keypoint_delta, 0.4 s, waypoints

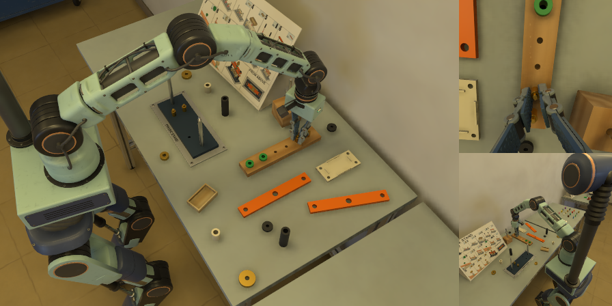R 197 1125 877, -1 100 0, -77 0 63, 13. Base. Camera 1168, -1 81 59, 100 1 0

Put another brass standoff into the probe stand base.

R499495500495500503504500497
